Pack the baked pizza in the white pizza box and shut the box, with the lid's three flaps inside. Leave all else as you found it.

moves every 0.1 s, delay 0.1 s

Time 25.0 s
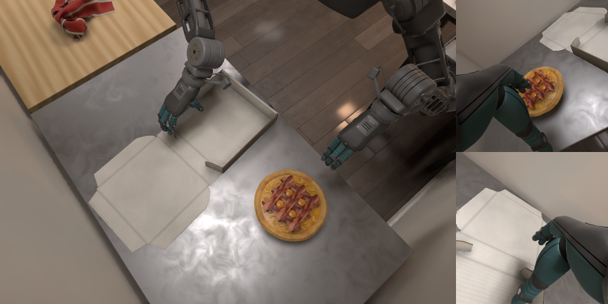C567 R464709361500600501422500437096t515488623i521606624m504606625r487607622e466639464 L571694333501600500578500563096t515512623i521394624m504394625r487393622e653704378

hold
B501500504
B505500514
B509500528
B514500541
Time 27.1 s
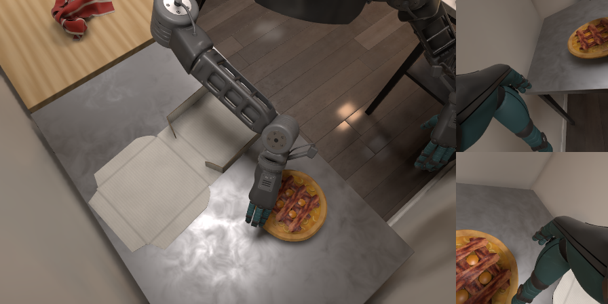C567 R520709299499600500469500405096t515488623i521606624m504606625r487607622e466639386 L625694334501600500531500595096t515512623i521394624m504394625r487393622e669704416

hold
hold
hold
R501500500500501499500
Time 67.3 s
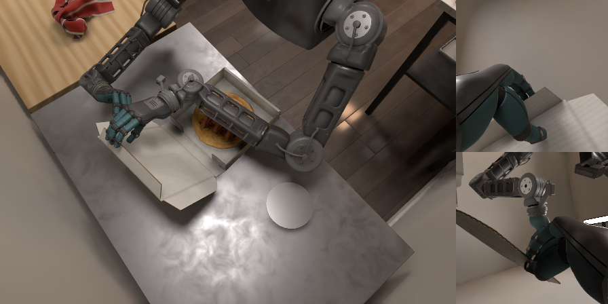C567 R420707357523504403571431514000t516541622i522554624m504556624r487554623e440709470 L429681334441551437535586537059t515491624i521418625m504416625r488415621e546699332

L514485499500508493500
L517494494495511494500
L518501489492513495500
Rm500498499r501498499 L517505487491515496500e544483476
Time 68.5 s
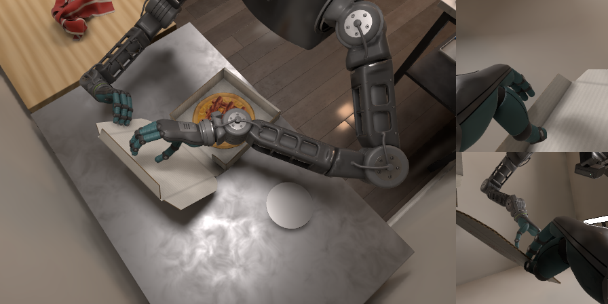C567 R420707357523504403571431514000t516541622i522554624m503556624r487555623e440709470 L448679322424550458561577482060t515491624i521416625m504416625r488415621e588678313

L519507486490515496500
L519507486491515496500
L520507486491515496500
L520508486490516496500
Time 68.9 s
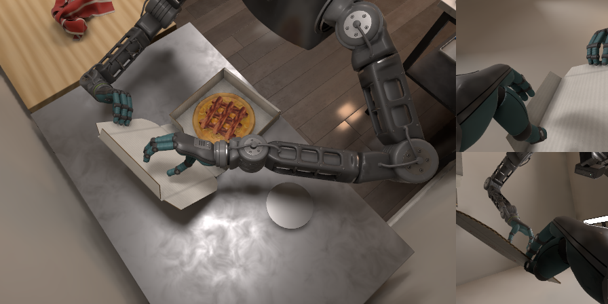C567 R420707357523504403571431514000t516541622i522554624m503556624r487555623e440709470 L456682316419550468559569457060t515491624i521416625m504416625r488415621e599672314

Rt501524488i498484492r500499500 L520508485490516496500e512503506
L520507485490515496500e508501504
L520508485490515496500
Rt500525487i494486493m501498499 L521507485490515496500
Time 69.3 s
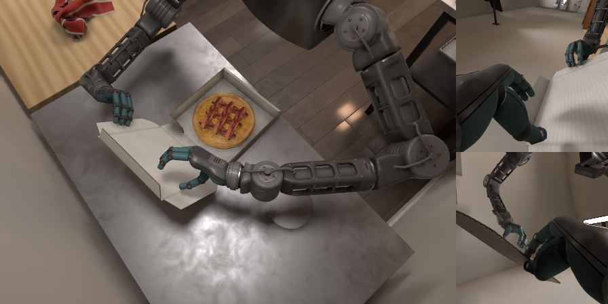C567 R420707357523504403571431514000t517540623i526553624m503556624r487555623e440709470 L465685310416551480550557435060t515491624i521416625m504416625r488415621e605672316

L521507485490515496500
L520507486491514496500
Ri495485492r500499500 L516506488492512497500
L511504491494509497500
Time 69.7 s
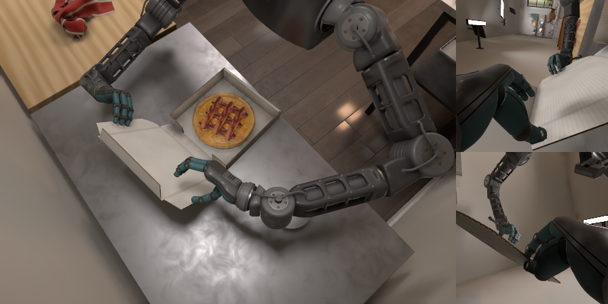C567 R420707357523504403570430514000t517541622i525554624m504556624r487555623e440709470 L474688304416553491537543418060t515491624i521416625m504416625r488415621e606670316

L507502495497505498500
hold
Ri495483492r501500500
hold
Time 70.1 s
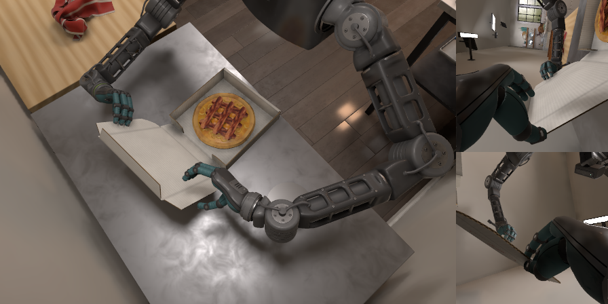C567 R420707357523504403571431514000t517541622i524554624m504556624r487555623e440709470 L477690302417555495530538412060t515491624i521416625m504416625r488415621e605669315

hold
L497504498
L493509495
L488514492
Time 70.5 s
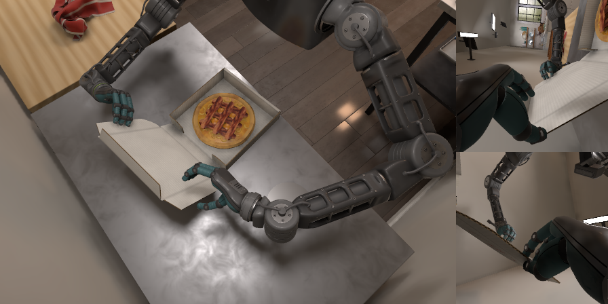C567 R420707357523504403570430514000t518540623i528553624m504555624r488556623e440709470 L477690301417555495530538413060t515491624i521416625m504416625r488415621e604670315

R501500500501500501500t500520491r500499500 L485518490
R501500499502500502500t500507498i497495499m500499500 L484517492
R502499497504500502500t500499500i500501500m500501500r500501500 L485513496
R503498495505500503500t500498500i501504500m500504500r500504500 L488507501499499499500
